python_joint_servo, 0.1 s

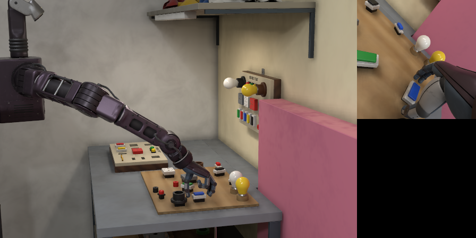R joints 80 69 -116 62 106 -20 -1, 524 -504 37, 0 0 -100, 99 -16 0, 56, tips 13 5 104, 20 74 105, 6 74 105, -8 34 55, -18 32 50. Torso joints 714. Base. Camera -125 -1904 564, 38 91 -18, 92 -39 -2
arm.servo_j([1.400, 1.196, -2.026, 1.088, 1.846, -0.350, -0.021])
arm.gripper.move(0.056)
arm.move_thumb(0.013, 0.005, 0.104)
arm.move_index(0.020, 0.074, 0.105)
arm.move_middle(0.006, 0.074, 0.105)
arm.move_ring(-0.008, 0.034, 0.055)
arm.move_little(-0.018, 0.032, 0.050)
torso.move(0.714)
base.move(0.000, 0.000, 0.000)

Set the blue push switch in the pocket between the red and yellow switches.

arm.servo_j([1.395, 1.196, -2.023, 1.087, 1.850, -0.348, -0.026])
arm.gripper.move(0.045)
arm.move_thumb(0.013, 0.012, 0.104)
arm.move_index(0.020, 0.068, 0.105)
arm.move_middle(0.006, 0.069, 0.105)
arm.move_little(-0.017, 0.032, 0.050)
